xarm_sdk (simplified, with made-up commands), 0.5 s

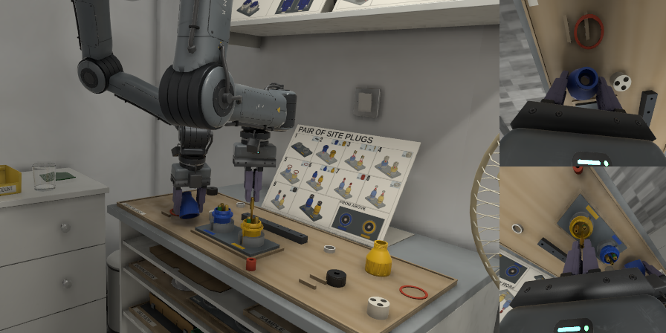R 277 -99 133, 0 -1 -100, -82 58 -1, 9. L 246 114 53, 6 16 -99, 95 -31 1, 53. Base. Camera -390 -792 398, 67 71 -20, 73 -68 6
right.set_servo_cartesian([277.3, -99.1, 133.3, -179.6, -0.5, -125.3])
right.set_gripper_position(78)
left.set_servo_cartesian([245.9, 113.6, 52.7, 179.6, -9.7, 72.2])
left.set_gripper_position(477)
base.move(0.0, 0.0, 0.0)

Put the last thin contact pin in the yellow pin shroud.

right.set_servo_cartesian([276.7, -98.9, 117.0, -179.9, -0.2, -125.3])
right.set_gripper_position(0)
left.set_servo_cartesian([249.6, 113.6, 47.7, 179.9, -36.5, 36.6])
left.set_gripper_position(389)
base.move(-0.1, 0.0, 0.0)
